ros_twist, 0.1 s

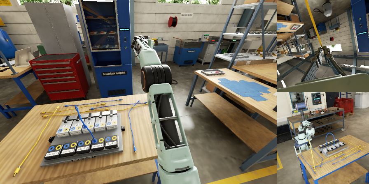R 886 -178 518, 79 -59 -17, 60 80 0, 9. Base. Head -12 33. Camera 7 117 670, 82 -17 -55, -20 -98 0

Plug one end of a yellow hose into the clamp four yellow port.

twist: {linear: {x: 0.000, y: 0.000, z: 0.000}, angular: {x: 0.00, y: 0.00, z: 0.00}}
gripper: {position: 0.000}
cmd_vel: {linear: {x: 0.000, y: 0.000}, angular: {z: 0.00}}
head: {pan: 0.00, tilt: 0.00}
